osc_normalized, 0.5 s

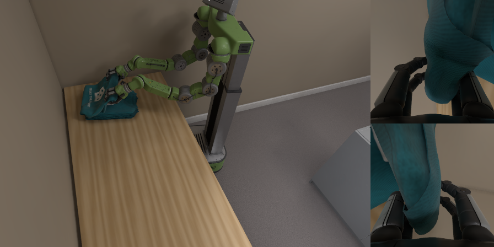R 743 -99 968, 85 1 -53, 53 0 85, 4, tips 18 -11 143, 18 9 145, -18 10 145, -18 -8 144. L 744 111 967, 85 0 -53, -53 0 -85, 2, tips 19 11 143, 18 -8 145, -18 -11 145, -18 8 145. Base. Camera 536 1367 2100, -17 -65 -74, -98 17 8

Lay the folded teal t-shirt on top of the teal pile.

[-0.163, -0.001, -0.185, -0.009, -0.010, 0.000, 1.00, 0.000, 0.000, 0.000, 0.000, 0.000, 0.000, 0.000, 0.000, 0.000, 0.000, 0.000, 0.000, -0.162, -0.001, -0.188, -0.005, -0.014, 0.000, 1.00, 0.000, 0.000, 0.000, 0.000, 0.000, 0.000, 0.000, 0.000, 0.000, 0.000, 0.000, 0.000, 0.000, 0.000, 0.000]
